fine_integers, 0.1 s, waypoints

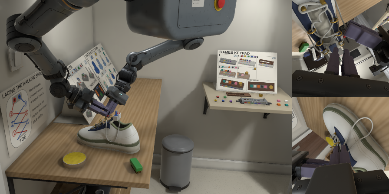R 395 -10 122, -13 68 -72, -28 -72 -64, 5. L 361 27 159, -54 -67 -51, 32 -73 61, 12. Base. Camera -542 642 648, 68 -64 -36, -68 -73 3
39527,-998,12176,-23757,2753,2834,486,36121,2672,15878,22298,1103,-8521,1216,0,0,0

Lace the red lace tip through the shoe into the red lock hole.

39409,-1000,12261,-23751,2769,2826,0,35903,2526,15797,22252,1206,-8450,1216,4,33,2
